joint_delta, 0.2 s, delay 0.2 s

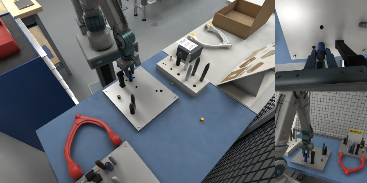R joints 12 17 21 136 -12 29 6, 397 43 82, 0 0 -100, 21 -98 0, 24. Torso joints 508. Camera 934 -162 711, -53 24 -81, 47 88 -4

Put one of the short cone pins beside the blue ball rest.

R502495503499504506497513
